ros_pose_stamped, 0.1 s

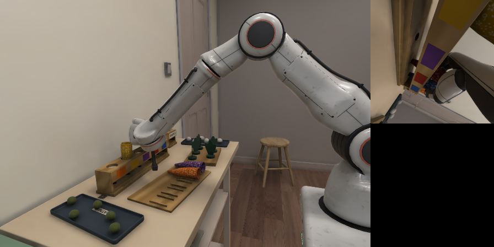R 770 -148 867, 7 -98 -20, 100 8 -3, 32, tips 21 39 177, 34 92 178, 9 93 178, -14 60 79, -31 59 72. Base. Camera 227 621 1103, 44 -88 -19, -90 -44 -4
pose: {position: {x: 0.7700, y: -0.1483, z: 0.8672}, orientation: {x: 0.519, y: 0.576, z: -0.438, w: 0.455}}
gripper: {position: 0.0323}
thumb: {thumb_x: 0.0208, thumb_y: 0.0391, thumb_z: 0.1766}
index: {index_x: 0.0336, index_y: 0.0920, index_z: 0.1776}
middle: {middle_x: 0.0086, middle_y: 0.0934, middle_z: 0.1779}
ring: {ring_x: -0.0142, ring_y: 0.0604, ring_z: 0.0795}
little: {little_x: -0.0310, little_y: 0.0593, little_z: 0.0722}
base: {forward: 0.0000, left: 0.0000, turn_left: 0.000}

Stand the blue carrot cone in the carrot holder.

pose: {position: {x: 0.7696, y: -0.1483, z: 0.8672}, orientation: {x: 0.519, y: 0.576, z: -0.438, w: 0.455}}
gripper: {position: 0.0338}
thumb: {thumb_x: 0.0208, thumb_y: 0.0386, thumb_z: 0.1765}
index: {index_x: 0.0335, index_y: 0.0928, index_z: 0.1777}
middle: {middle_x: 0.0084, middle_y: 0.0944, middle_z: 0.1779}
ring: {ring_x: -0.0144, ring_y: 0.0608, ring_z: 0.0791}
little: {little_x: -0.0304, little_y: 0.0593, little_z: 0.0721}
